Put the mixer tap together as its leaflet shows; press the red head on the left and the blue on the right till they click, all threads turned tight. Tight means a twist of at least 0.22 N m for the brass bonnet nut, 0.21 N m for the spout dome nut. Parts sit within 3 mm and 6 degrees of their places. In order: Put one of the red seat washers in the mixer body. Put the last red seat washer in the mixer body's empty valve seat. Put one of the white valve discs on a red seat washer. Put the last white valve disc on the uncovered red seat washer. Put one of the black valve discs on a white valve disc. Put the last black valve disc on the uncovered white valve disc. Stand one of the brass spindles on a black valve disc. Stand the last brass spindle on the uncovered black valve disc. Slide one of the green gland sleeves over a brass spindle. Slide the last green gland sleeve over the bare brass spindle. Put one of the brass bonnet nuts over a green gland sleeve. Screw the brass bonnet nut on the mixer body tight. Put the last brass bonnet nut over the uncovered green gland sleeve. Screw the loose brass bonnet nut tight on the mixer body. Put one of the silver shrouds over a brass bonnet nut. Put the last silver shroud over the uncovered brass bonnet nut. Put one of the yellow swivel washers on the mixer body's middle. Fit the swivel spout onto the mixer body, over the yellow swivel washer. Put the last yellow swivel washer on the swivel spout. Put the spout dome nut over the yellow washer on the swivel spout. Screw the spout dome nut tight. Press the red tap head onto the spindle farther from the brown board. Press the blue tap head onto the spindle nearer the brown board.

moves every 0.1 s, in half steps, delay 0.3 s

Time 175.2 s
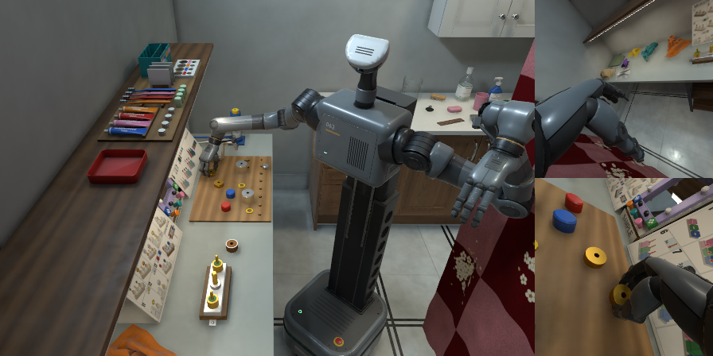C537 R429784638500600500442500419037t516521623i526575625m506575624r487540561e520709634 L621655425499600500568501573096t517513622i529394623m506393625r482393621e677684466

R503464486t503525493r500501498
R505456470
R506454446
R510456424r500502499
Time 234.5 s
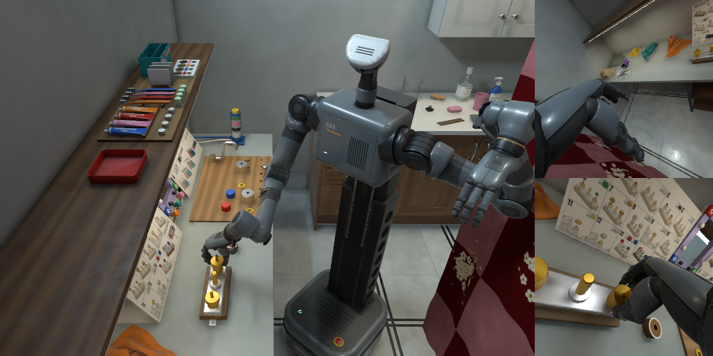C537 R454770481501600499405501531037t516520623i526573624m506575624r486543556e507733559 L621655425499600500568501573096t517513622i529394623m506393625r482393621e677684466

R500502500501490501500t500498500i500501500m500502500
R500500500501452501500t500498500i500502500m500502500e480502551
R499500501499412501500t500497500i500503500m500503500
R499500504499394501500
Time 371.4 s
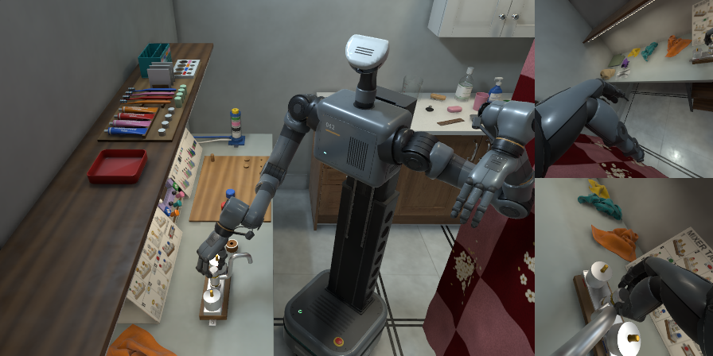C537 R454760463500600500422500437026t516525623i526569625m506568624r486543556e504732561 L620655425499600500568501573096t517513622i529394623m506393625r482393621e677684466

R500500503500400500500
R499500504500396500500
R499500504500396500500t500499500
R497498503499396499500t500499500r500499504
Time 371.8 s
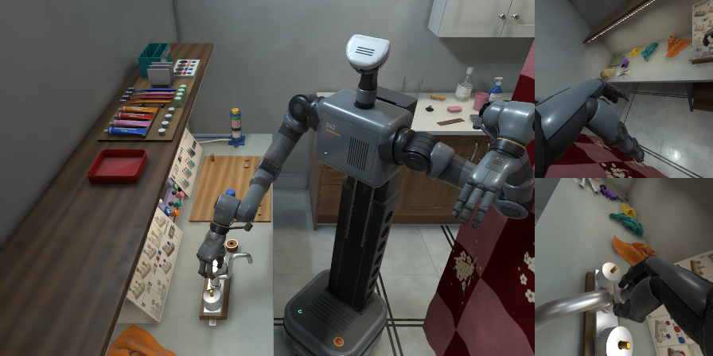C537 R455760463500600501463500407033t516523623i526572625m506572625r486543556e494728567 L621655425499600500568501573096t517513622i529394623m506393625r482393621e677684466

R499498501499396499500r500499505
R497498500500396500500t500503500i500497500m500497500r500497510e457444433
R497500500501396499500t500504500i499494500m500495500
R499498499500402497500t500504500m500495500
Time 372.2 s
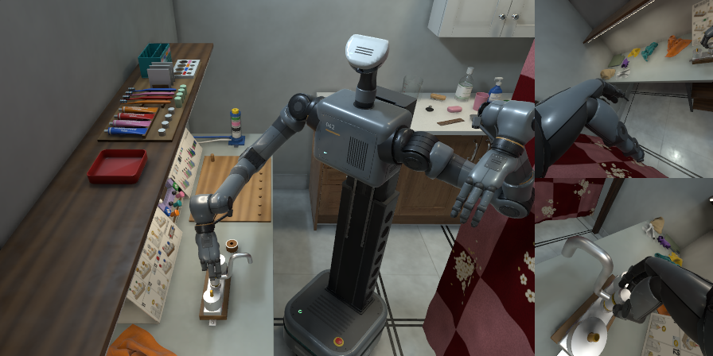C537 R454760464499600500538501407034t516522623i526573625m506572625r487542559e480717565 L621655425499600500568501573096t517513622i529394623m506393625r482393621e677684466

R500498500500436497500t500504500i499494500m500500499
R500498500500472500500t500502499i500498499m500499499
R500498503500490500500t501509498i500496499m500496499r500501498
R500498503500502500500t501513497i500495498m500494499r500500497
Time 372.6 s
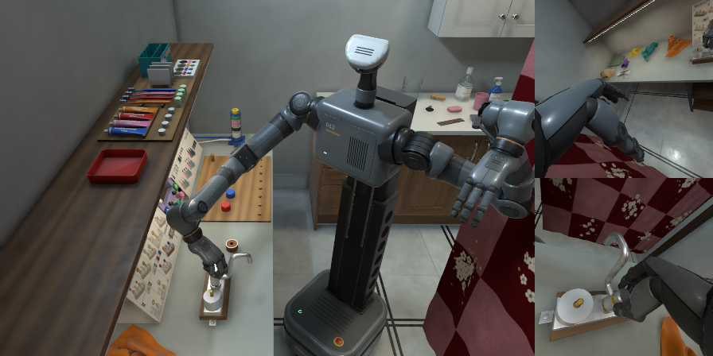C537 R454760463500600500585500447027t517524623i525568625m506568625r487540567e476707550 L621655425499600500568501573096t517513622i529394623m506393625r482393621e677684466

R501500501500542500500t501510498m500495499r500500497
R501500501501582501500t501511498m500494498r500500497
R503500500500602500500t501512497i500495499r500500497
R501500501499606499500t502513497i500494499m500493498r500500497
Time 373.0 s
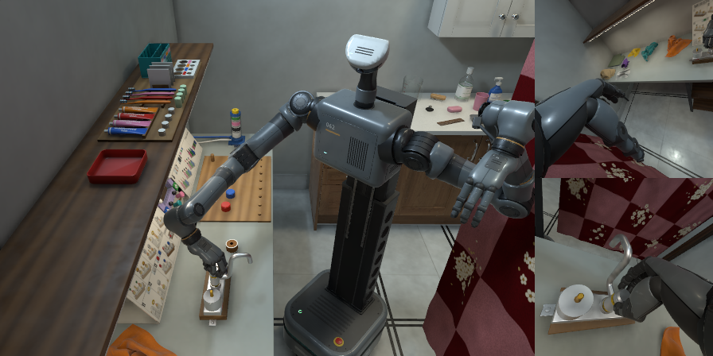C537 R454760464500600500582500443024t516526623i525566624m506568624r487540564e476707550 L621655425499600500568501573096t517513622i529394623m506393625r482393621e677684466

R503500500499608499500t502515496i499493498m500492497r500500497
R501500499500608500500t503515496i499492498m500491497r500500497e556556540
R501500499499608501500
R501498499499608501500r500501498
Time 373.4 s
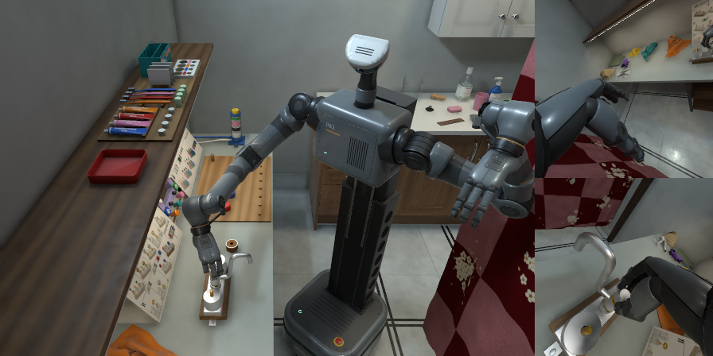C537 R454760463500600501519501402024t516527623i525567624m506568625r487540561e482719567 L621655425499600500568501573096t517513622i529394623m506393625r482393621e677684466

R501498499500606500500
R500498497500600500500
R500498500500564503500r500501499
R501498501500524503500
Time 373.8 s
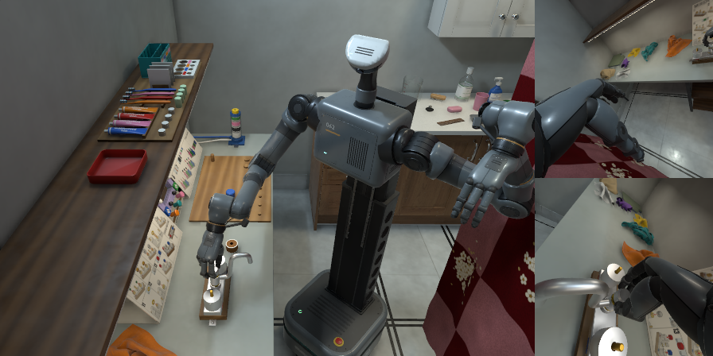C537 R455760463501600500444501417024t517527623i525567624m506568624r487541558e496729566 L621655425499600500568500573096t517513622i529394623m506393625r482393621e677684466

Rt501512497i499493498m500492497r500501499
Rt501510498i500494499m500493498r500501499
Rt501508498i500495499m500494498
R500498500500504500500t500503499i500498499m500498499
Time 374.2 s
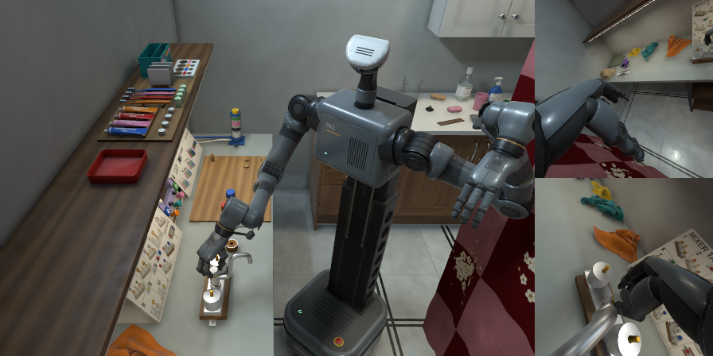C537 R455760463500600500423500436024t517527623i525567624m506568624r487542557e501731562 L621655425499600500568500573096t517513622i529394623m506393625r482393621e677684466

Rt500499500i500500499m500501500r500499501
Rt500499500i500501500m500501500
R501498501500490500500t500499500i500502500m500502500
R501500501500454500500t500498500i500502500m500502500
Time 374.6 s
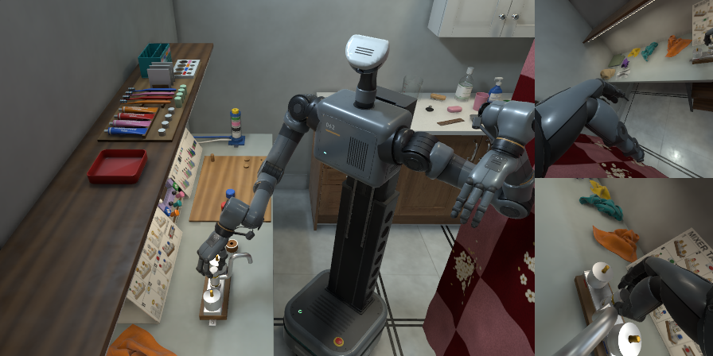C537 R455760462500600500422500437026t516526623i525568624m506569625r486543556e501731562 L621655425499600500568501573096t517513622i529394623m506393625r482393621e677684466

R500500503501416501500t500497500i500503500m500503500
R499500504500400500500
R499498504500396500500i500502500m500501500r500499503
R499500504500396500500r500499505
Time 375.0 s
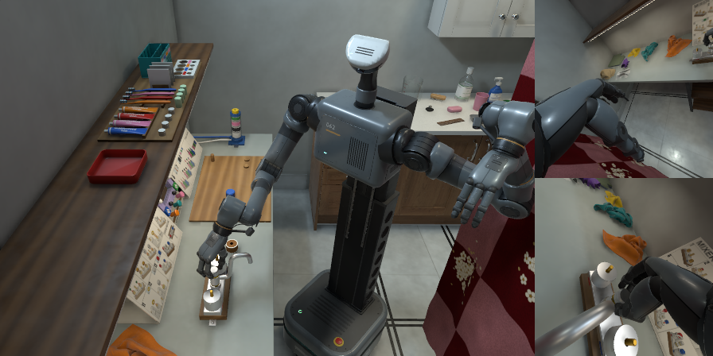C537 R455760463500600501446501416031t516524623i526570624m506572625r487542557e496729566 L621655425499600500568501573096t517513622i529394623m506393625r482393621e677684466

R499498501499396499500t500499500r500498506e441446479
R499498501500396497500r500499506
R499498499499396499500t500502501i500498501m500497500r500500505
R497498500499396499500t500504501i500496501m500495500
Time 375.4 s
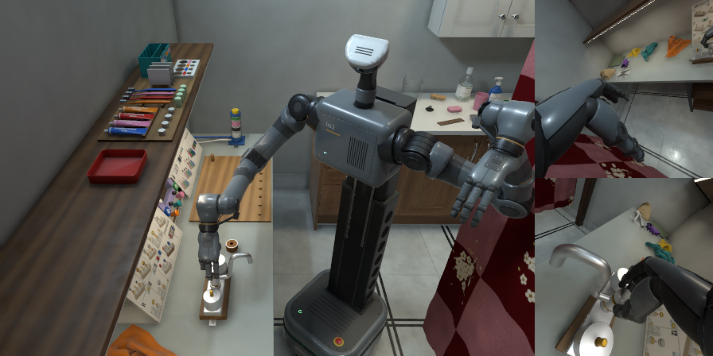C537 R454760464499600501519501402034t516522623i526572624m506573625r487540562e482719568 L620655426499600500568501573096t517513622i529394623m506393625r482393621e677684466

R499498501499402499500i500495500m500495500
R500496500501436499500t500506500i499493500m500499500
R501498499501472499500t500506499
R500498500500490500500t501508498i500496499m500496499r500500499
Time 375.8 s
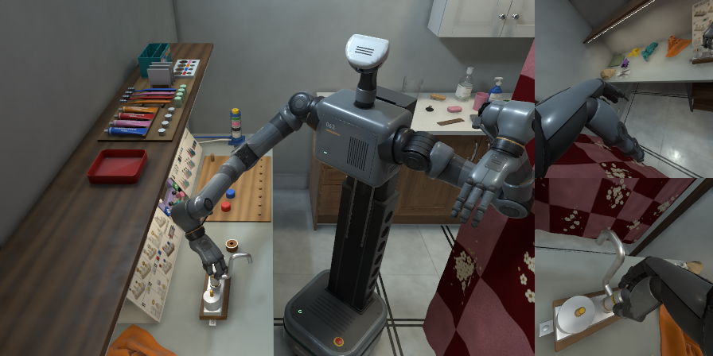C537 R454760464500600500581500442028t516525624i525569625m506569625r487540567e475706552 L621655425499600500568501573096t517513622i529394623m506393625r482393621e677684466

R501500501500502500500t501515496i500493498m500493498r500500497
R501500499500540500500t501519494i499491497m500490497
R501500499500582500500r500500497
R503498500500602500500t501520494i499490497m500490497r500500497
